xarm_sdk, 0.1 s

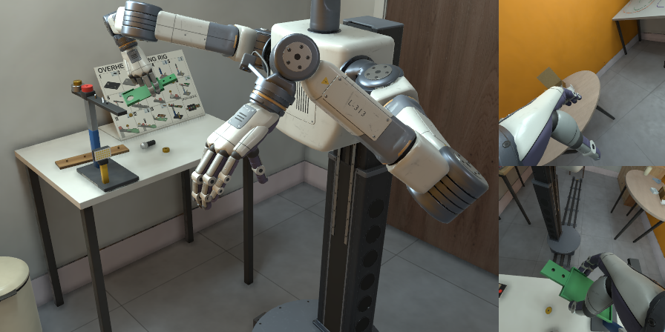R 264 -595 303, -37 -24 -90, 12 95 -30, 60, tips 14 9 124, 24 83 125, 6 84 125, -10 43 55, -22 42 51. L 520 347 433, 0 0 -100, -100 0 0, 96, tips 15 12 123, 21 -106 124, 4 -106 125, -13 -107 122, -28 -104 102. Base. Camera 896 992 841, -48 -76 -45, -84 54 0
right.set_servo_cartesian([264.0, -594.7, 302.8, -161.5, -18.8, 166.3])
right.set_gripper_position(531)
right.move_thumb(13.7, 8.7, 124.5)
right.move_index(23.7, 83.4, 125.5)
right.move_middle(5.9, 83.9, 125.2)
right.move_ring(-9.8, 42.7, 55.4)
right.move_little(-22.1, 42.0, 50.5)
left.set_servo_cartesian([519.6, 346.9, 433.0, 180.0, 0.0, -89.9])
left.set_gripper_position(850)
left.move_thumb(15.1, 12.0, 123.1)
left.move_index(21.1, -105.7, 124.2)
left.move_middle(4.0, -106.2, 125.3)
left.move_ring(-12.5, -106.9, 121.5)
left.move_little(-28.1, -104.4, 102.2)
base.move(0.0, 0.0, 0.0)

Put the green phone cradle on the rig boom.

right.set_servo_cartesian([278.8, -584.5, 321.4, -166.4, -18.3, 183.4])
right.set_gripper_position(398)
right.move_thumb(15.2, 34.9, 121.3)
right.move_index(22.8, 70.1, 124.4)
right.move_middle(5.5, 71.4, 123.1)
right.move_ring(-9.9, 42.9, 55.2)
right.move_little(-21.8, 42.0, 50.4)
left.set_servo_cartesian([519.6, 347.2, 432.9, 180.0, 0.0, -90.0])
